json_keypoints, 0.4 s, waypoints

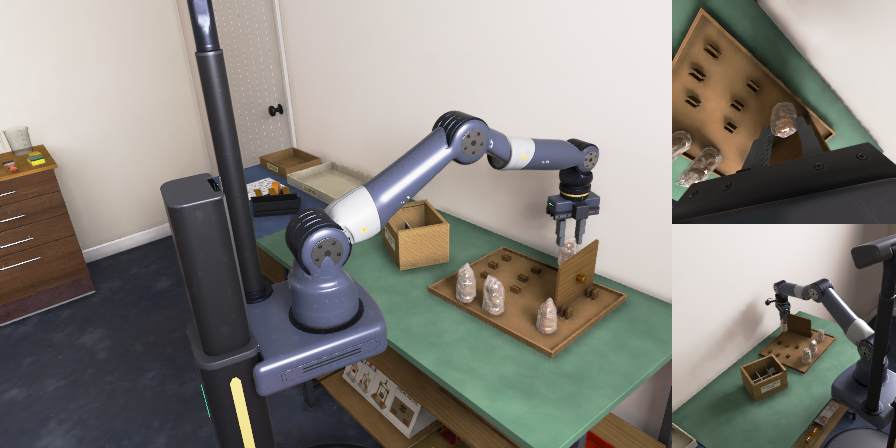R 715 -36 128, 1 0 -100, 95 -30 1, 36. Base. Camera -238 -882 782, 33 84 -43, 91 -40 -9
{"arm": {"points": [713.5, -35.3, 248.2, 688.2, -27.3, 127.9, 741.7, -44.1, 128.6]}, "base": [0.0, 0.0, 0.000]}

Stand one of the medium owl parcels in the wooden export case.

{"arm": {"points": [686.5, -0.3, 330.3, 668.0, 10.8, 210.1, 706.8, -11.9, 210.4]}}
